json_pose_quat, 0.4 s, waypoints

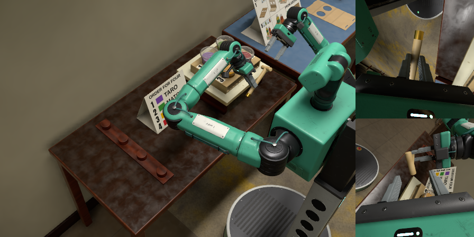R 400 -223 362, -7 85 -52, 58 46 67, 60. L 386 -79 280, -53 -24 -81, 84 -28 -47, 17. Base. Camera -230 1053 1526, 44 -46 -77, -72 -69 0
{"right": {"position": [0.400, -0.223, 0.362], "rotation": [0.177, -0.251, -0.835, -0.456], "gripper": 0.060}, "left": {"position": [0.386, -0.079, 0.280], "rotation": [0.077, -0.741, -0.596, 0.299], "gripper": 0.017}, "base": [0.000, 0.000, 0.000]}

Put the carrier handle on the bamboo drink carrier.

{"right": {"position": [0.396, -0.217, 0.360], "rotation": [0.181, -0.223, -0.849, -0.443]}, "left": {"position": [0.382, -0.087, 0.289], "rotation": [0.078, -0.719, -0.616, 0.312], "gripper": 0.010}}
